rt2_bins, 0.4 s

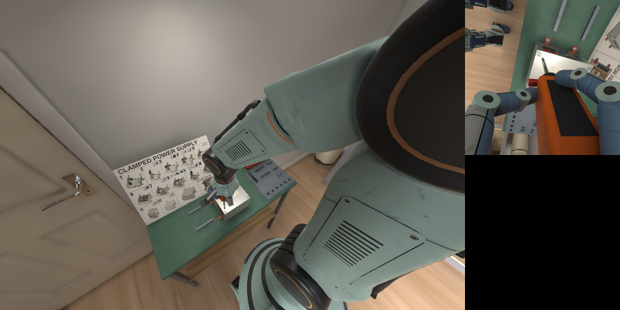R 288 20 238, 10 -8 -99, 97 -23 12, 32, tips 0 -13 143, 34 5 144, -15 20 146. Base. Camera 35 165 769, 56 -39 -73, -57 -82 0

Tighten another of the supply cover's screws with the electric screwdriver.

0 133 129 132 128 128 44 225 128 128 128 128 128 128 128 128 128 128 128 128
